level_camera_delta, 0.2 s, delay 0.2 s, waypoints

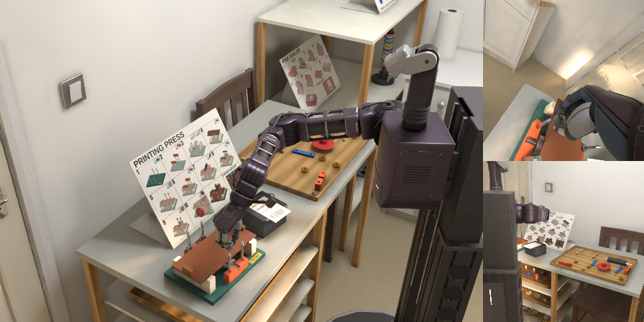R -28 1009 1125, 1 100 0, -73 1 -68, 9, tips 13 28 104, 20 50 105, 5 49 105, -8 36 47, -18 35 43. Base. Camera 1153, 0 55 84, 100 0 0

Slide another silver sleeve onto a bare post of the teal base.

R497509492500500501491t500511497i499493498m500493497r500500500l500500500 B499500500
